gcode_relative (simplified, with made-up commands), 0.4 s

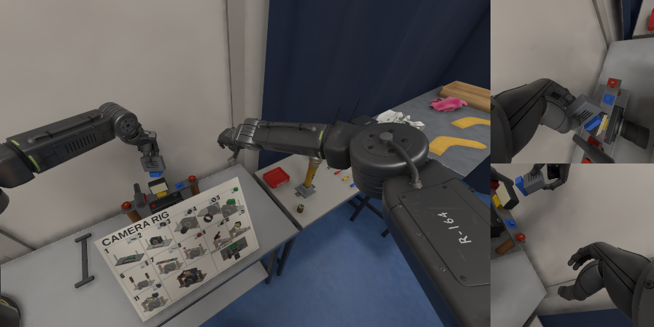R 661 122 1105, 36 0 -93, 55 81 21, 40, tips 13 13 105, 20 66 105, 5 66 106, -8 34 56, -18 33 50. L 592 380 1090, -24 1 -97, -97 -10 23, 15, tips 12 -24 104, 20 -51 105, 5 -52 105, -9 -36 47, -19 -36 43. Base. Camera 136 10 1555, 71 8 -70, 11 -99 0

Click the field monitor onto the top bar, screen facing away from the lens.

T1 G91 G1 X0.6 Y-0.7 Z0.0
T2 G91 G1 X0.6 Y-0.6 Z-0.1 A0.0 B0.0 C0.0 S0.2
M100 (base) 51.9 -76.3 4.5
